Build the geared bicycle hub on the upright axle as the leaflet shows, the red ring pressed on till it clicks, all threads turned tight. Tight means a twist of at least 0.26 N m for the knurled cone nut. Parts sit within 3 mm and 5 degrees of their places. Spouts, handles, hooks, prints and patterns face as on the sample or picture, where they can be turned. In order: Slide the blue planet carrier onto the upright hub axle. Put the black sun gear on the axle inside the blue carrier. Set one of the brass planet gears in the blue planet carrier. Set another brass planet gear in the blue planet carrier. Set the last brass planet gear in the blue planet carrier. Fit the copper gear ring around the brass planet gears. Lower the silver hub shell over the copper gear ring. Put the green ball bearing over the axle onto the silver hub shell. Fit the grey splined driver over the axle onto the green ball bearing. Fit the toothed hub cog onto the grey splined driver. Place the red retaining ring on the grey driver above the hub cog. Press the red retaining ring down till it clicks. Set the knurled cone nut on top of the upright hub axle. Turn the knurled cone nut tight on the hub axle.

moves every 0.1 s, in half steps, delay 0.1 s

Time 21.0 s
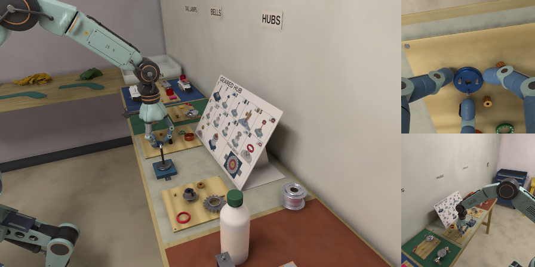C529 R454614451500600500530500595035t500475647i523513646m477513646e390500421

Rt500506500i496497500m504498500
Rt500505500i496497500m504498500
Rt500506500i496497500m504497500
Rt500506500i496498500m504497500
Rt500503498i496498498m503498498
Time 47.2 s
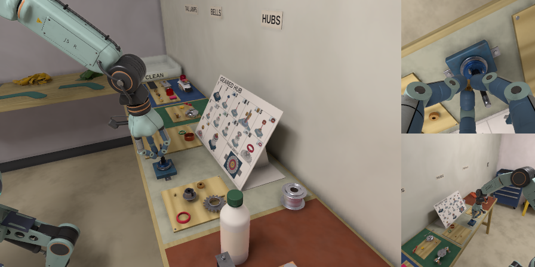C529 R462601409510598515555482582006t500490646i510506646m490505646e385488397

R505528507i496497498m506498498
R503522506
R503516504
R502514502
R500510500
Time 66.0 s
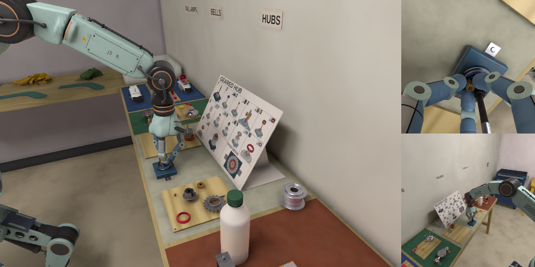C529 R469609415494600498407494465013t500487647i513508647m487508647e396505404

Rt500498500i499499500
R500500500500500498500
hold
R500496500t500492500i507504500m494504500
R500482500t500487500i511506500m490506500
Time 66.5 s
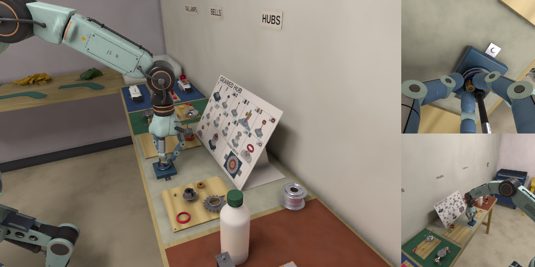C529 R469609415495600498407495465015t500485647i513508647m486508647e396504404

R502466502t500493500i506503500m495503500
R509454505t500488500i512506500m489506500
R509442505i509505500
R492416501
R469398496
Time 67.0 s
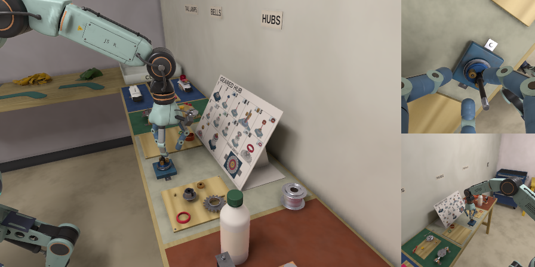C529 R470597416495600498407495465048t500468647i527516647m472516647e392498404

R450392493
R448408491
R463432493
R481458497
R494482499
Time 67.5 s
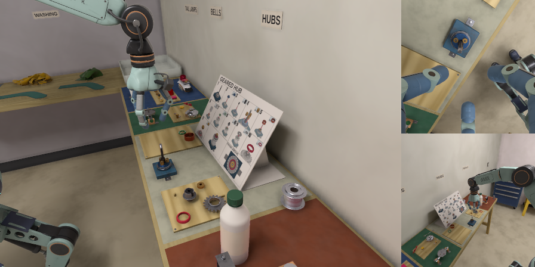C529 R459573414496600498407495465051t500466647i529517647m471517647e380482402

hold
hold
hold
B503498500
B511494500
B522489501
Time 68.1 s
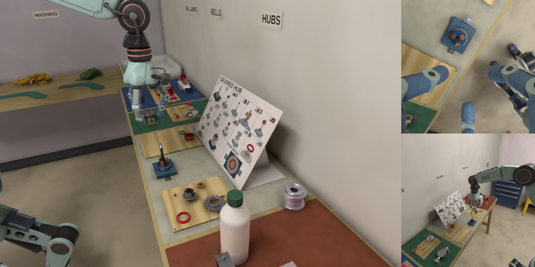C529 R459571413495600498407495465051t500466647i529517647m471517647e381482401

B531484501
B540479501
B547476501
B552473501
B556472501
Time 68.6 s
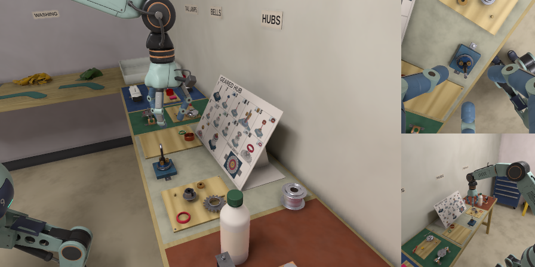C529 R480571403495600498407495464051t500466647i529517647m471517647e404482390

B558471501
B558470502
B556471502
B552473501
B548475501
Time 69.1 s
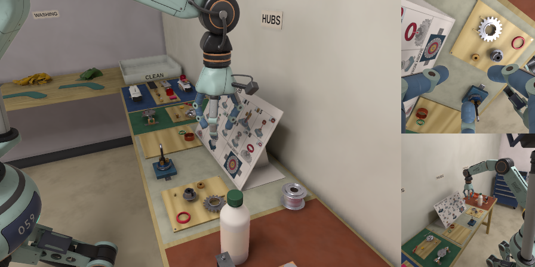C529 R514571386495600498407495464051t500466647i529517647m471517647e435482374

B541479501
B532483501
B524488500
B514493500
hold
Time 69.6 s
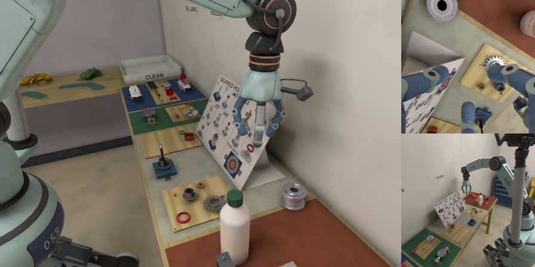C529 R530572378495600498407495464051t500466647i529517647m471517647e451482366

hold
R486502518500496500500 B500500500
R477510540500490500500
R461518568502480500500
R446520591502470500500
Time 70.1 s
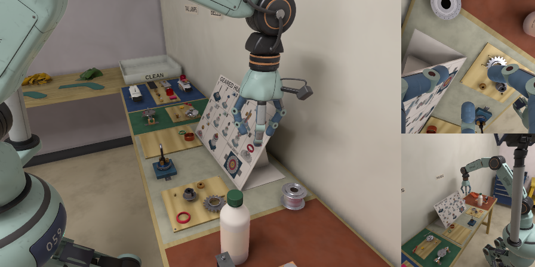C529 R527573384495600498409495459051t500466647i529517647m471517647e449479369

R440522600502460500500
R440526602504452499500
R438528604504446499500
R438528602504444499500
R438530604504440499500
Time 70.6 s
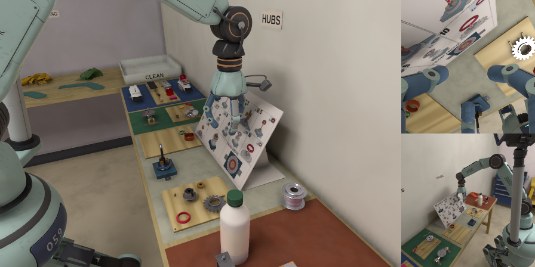C529 R510580411497600498435497424051t500466647i529517647m471517647e443476378

R440532602502440500500
R442534599502442500500
R440538602504444499500
R442542599504448497500
R443548597504450497500
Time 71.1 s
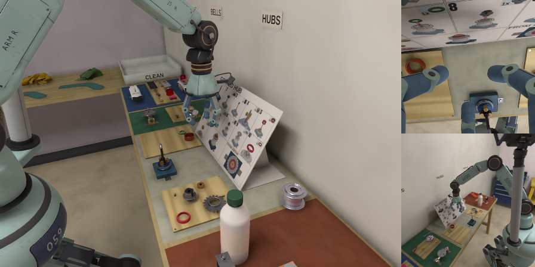C529 R493589439499600499485499401051t500466647i529517647m471517647e440479391

R450558586502458500500
R456564573502468500500
R473556548502480500500
R487542522502490500500
R495524507
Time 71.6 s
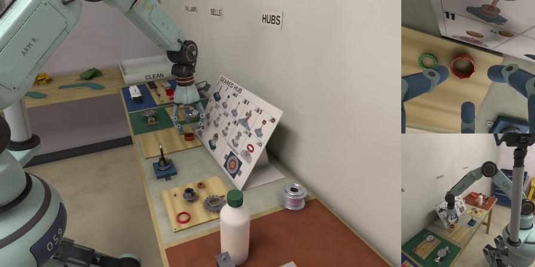C529 R482605458500600499516499401051t500466647i529517647m471517647e442488404

hold
R500500500500500500500
hold
R500502500
R500518500
R502534500
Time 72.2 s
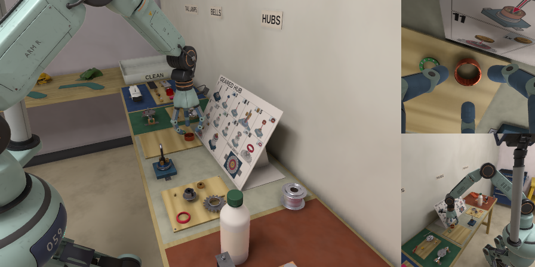C529 R482607459500600500516500401051t500466647i529517647m471517647e442489405

R502538500
R500530500
R500516498
R500504500
R500500500
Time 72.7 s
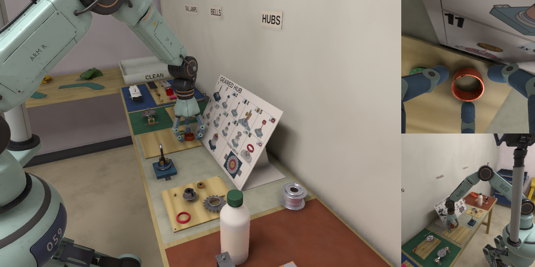C529 R482614458500600500516500401051t500466647i529517647m471517647e444493406

Rt500505500i496498500m505497500
hold
Rt500505500i496498500m505497500
Rt500505500i496497500m505497500
Rt500505500i496497500m505497500
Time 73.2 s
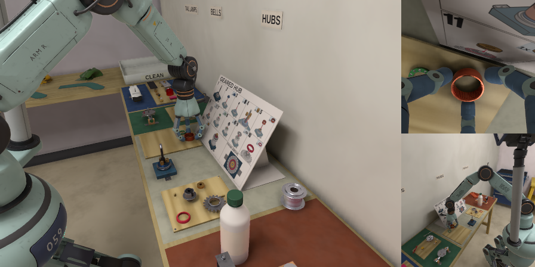C529 R482615458500600500516500401039t500473647i525514647m476514647e444493406

Rt500505500i496497500m505497500
Rt500501500i496498500m501499499
Rt500503499i496498499m505497498
Rt500507497i491495496m510494495
Rt500511496i488493495m514492494
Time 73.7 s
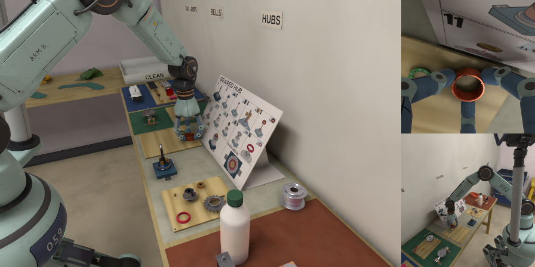C529 R482614458500600500516500401034t500475647i522512647m479512647e444492406

Rt500508497i491495496m511494496
hold
Rm510494496
hold
hold
R500488500
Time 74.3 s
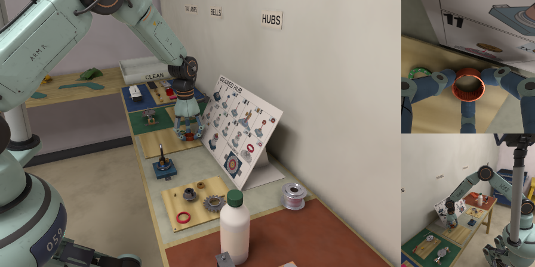C529 R482615458500600500516500401033t500476647i522512647m479512647e444493406

R499472494500498500500
R491454477500492500500
R483444456502482502500
R476436433503470504500i490494495m511493495
R470436417503458506500
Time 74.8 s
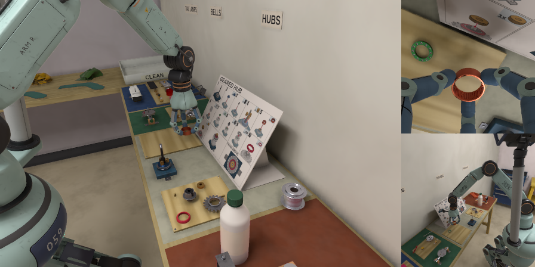C529 R479602449499600501529501404033t500476647i522512646m479512647e439481397

R467442410505450505500t500510496i489494495m512492494
R466448406507446505500t500511496i488493495m514492494
R466454402507446505500t500511495i487493494m514492493
R466462404505448505500
R467478410505456505500
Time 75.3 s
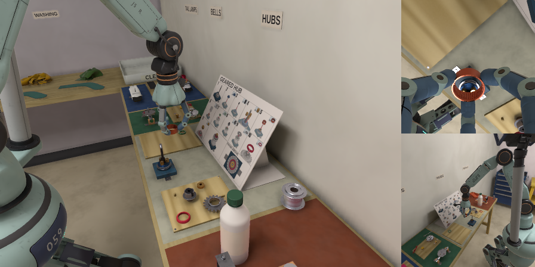C529 R470588424494600506571509430032t500476646i522512646m479512647e427466376

R473500425505464503500t500511496
R483528452504472501500
R493548479502480502500
R499550494500488502500t500509497i489494496m511493495
R500540498500494500500t500508497i491495496m509494496
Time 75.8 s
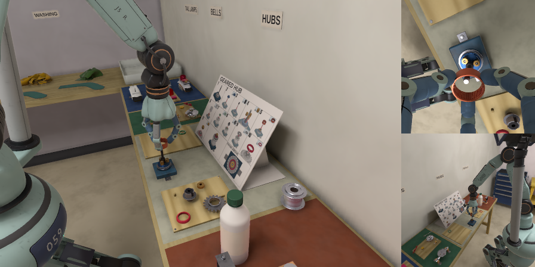C529 R466596412490599508585512449032t500476646i522512646m479512646e428466373

R500520500
R500506500t500508497
hold
hold
R500514502
R500528502
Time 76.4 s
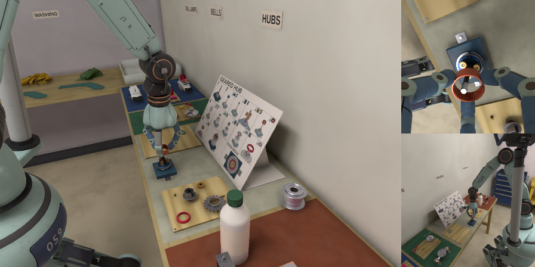C529 R466599412491599508585512449033t500476646i522512646m479512647e431467375

R500530502500500502500
R500528500
R500518500
R498508500
R498502502
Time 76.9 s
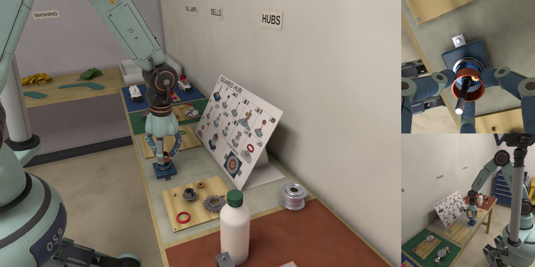C529 R465606413489599508585513449033t500476646i522512646m479512647e435470377

R496502503500500498500
R496504503495500493500
R496504503490500487500
R496504503490500487500
R498504502493500491500
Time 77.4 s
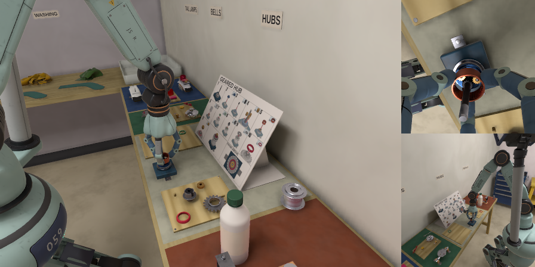C529 R465607413496600503586505449033t500476646i522512646m479512647e433470379

R500502502495500495500
hold
hold
hold
R500508498
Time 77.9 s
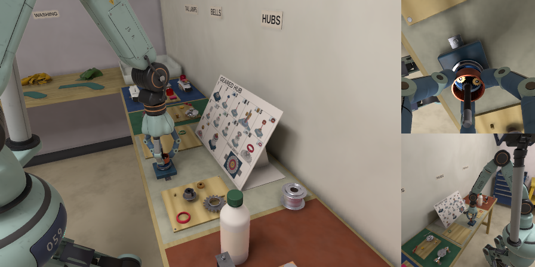C529 R465607413499600500586501449033t500476646i522512646m479512647e433470380

R500514500t500506498i494496498m507496498
R500510500t500502499i498498499m503499499
Rt500499500i501501500m499500500
Rt500497500i503502500m497501500
Rt500495500i504503500m496502500
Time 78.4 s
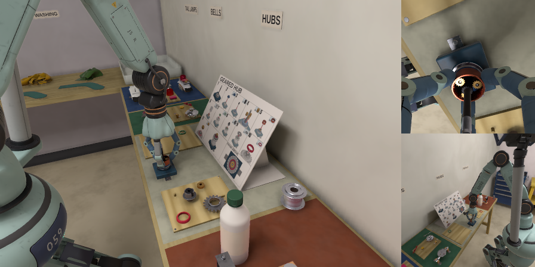C529 R465609413499600500586501449036t500474647i523513646m478513647e434471381

R500500500t500494500i505503500m494503500
Rt500496500i502502500m496503500
hold
hold
hold
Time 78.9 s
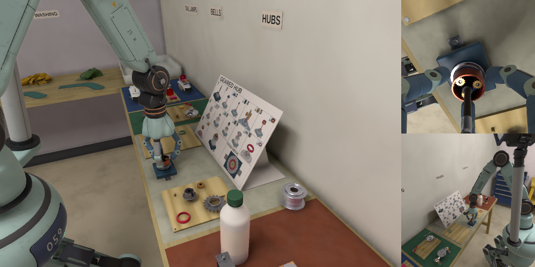C529 R465609413499600500586501449047t500468647i527516646m473516647e434471381

R500478500
R500454500
R498432500
R498424498t500494500i506503500m495503500
R489434496t500485500i513507500m487507500
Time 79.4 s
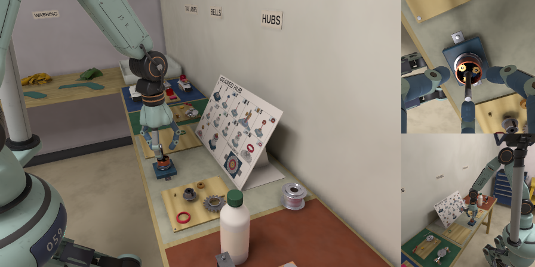C529 R464594413500600501586501449054t500465647i530517646m470517647e426465375

R478446491
R462440477500498500500
R452422461500496500500
R467412442500490500500
R496416428498482500500
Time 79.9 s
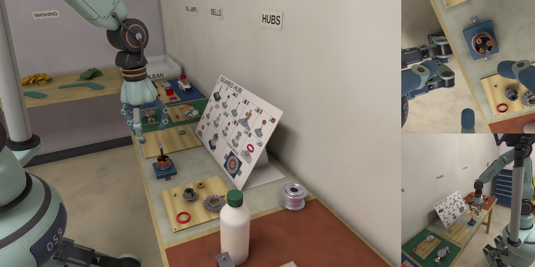C529 R456576405500600501588500452076t500454647i539523646m460523647e406456360

R535432420498476500500
R569452421498474500500
R595474428498470500500
R610492434498468498500
R617506443499466496500
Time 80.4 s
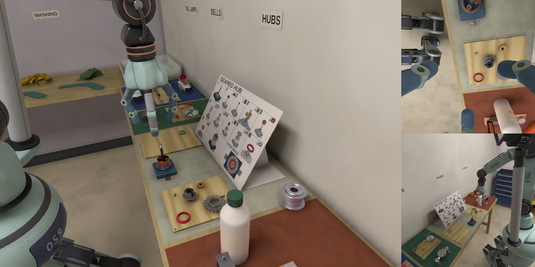C529 R475565385500600501597500477076t500453647i540523646m460523647e405456358

R616516451499464496500
R619526456497462496500
R620534462497464496500
R621542468497464496500
R618548475499464496500
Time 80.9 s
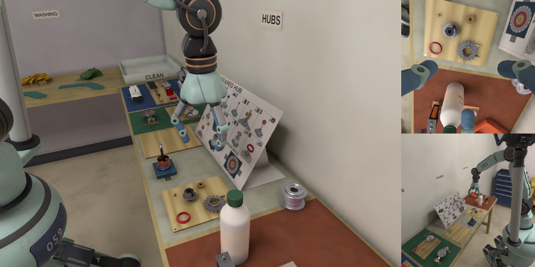C529 R506571374502600501599498510076t500453647i540523646m460523647e430465362

R618554481499464494500
R617560485497466494500
R612566492497470496500
R609572498499472496500
R602578507499474496500
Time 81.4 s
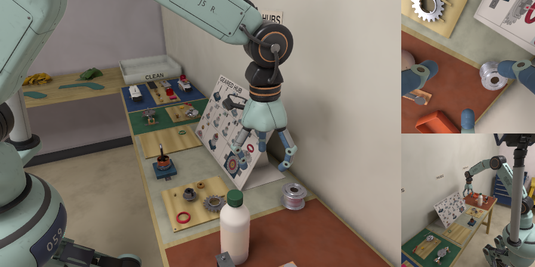C529 R537587372503600502592496539076t500453647i540523646m460523647e456486363

R591576511499480496500
R567560513499488496500
R542542510499494496500
R519522505
R506510501
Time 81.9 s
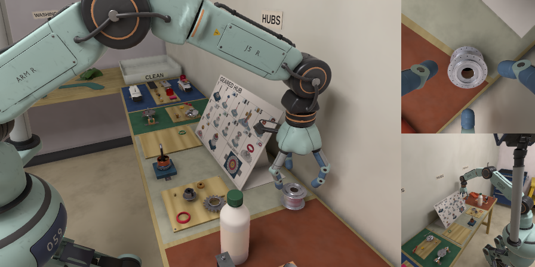C529 R552601375505600502587495549076t500453647i540523646m460523647e469505365

hold
hold
R502516498
R502534498
R502550498
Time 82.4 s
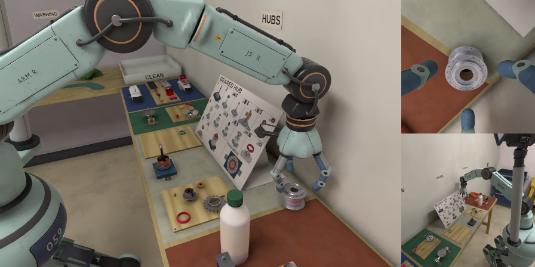C529 R552604374505600502587495549076t500453647i540523646m460523647e469506365

R500554498t500505500i496498500m505498500
R500544500
R500528500t500505500i496498500m505498500
R500514500i497498500m503498499
Rt500506499i492495499m508495498
